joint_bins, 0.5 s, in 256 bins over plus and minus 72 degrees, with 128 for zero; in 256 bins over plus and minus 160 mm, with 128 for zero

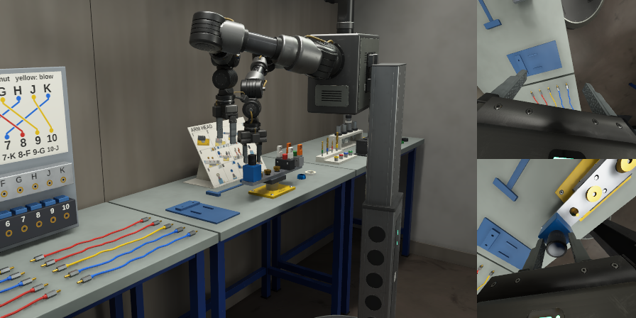R joints 92 -14 -119 95 -61 0 62, 399 57 170, 0 0 -100, -70 -72 0, 46. L joints 112 46 -118 135 -71 2 -135, 390 300 302, 0 0 -100, -76 65 0, 110. Torso joints 935. Base. Camera -407 1847 613, 43 -88 -22, -90 -43 -1

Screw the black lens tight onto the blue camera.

131 127 125 129 132 130 24 107 129 128 128 128 128 129 128 255 126 128 128 128
